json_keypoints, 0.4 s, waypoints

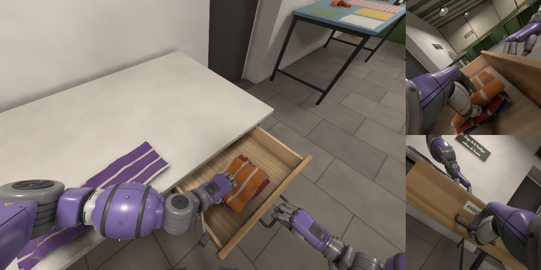R 282 -252 688, 47 40 -78, 60 50 62, 0, tips 16 44 122, 24 52 124, 4 50 122, -13 52 122. L 353 -80 725, 24 -29 -93, -60 71 -38, 35, tips 15 -22 125, 21 -72 125, 4 -72 125, -13 -72 122. Base. Head 0 52. Camera 171 0 1279, 62 0 -79, 0 -100 0
{"right": {"points": [225.4, -299.8, 782.2, 276.0, -256.5, 681.9, 288.1, -246.5, 694.3], "thumb": [16.0, 43.8, 122.4], "index": [23.9, 51.7, 123.8], "middle": [4.1, 50.5, 122.4], "ring": [-13.2, 52.3, 122.1]}, "left": {"points": [323.7, -45.4, 836.2, 336.4, -61.0, 714.7, 369.2, -99.8, 735.6], "thumb": [14.9, -22.0, 124.6], "index": [21.2, -71.8, 125.5], "middle": [3.9, -72.0, 125.4], "ring": [-12.8, -72.4, 121.6]}, "base": [0.0, 0.0, 0.000], "head": [0.000, 0.907]}

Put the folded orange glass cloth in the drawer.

{"right": {"points": [222.5, -302.4, 786.4, 273.2, -259.5, 686.0, 285.3, -249.5, 698.4], "thumb": [20.4, 72.8, 105.6], "index": [19.9, 37.8, 116.8], "middle": [4.5, 47.1, 120.5], "ring": [-12.2, 46.9, 119.6]}, "left": {"points": [326.8, -48.9, 840.7, 330.7, -54.3, 716.1, 372.3, -103.6, 738.2], "thumb": [14.9, -15.0, 124.6], "index": [21.3, -77.8, 125.5], "middle": [3.9, -78.9, 125.4], "ring": [-12.8, -78.5, 121.6]}, "base": [0.3, 0.2, 0.001], "head": [0.000, 0.909]}
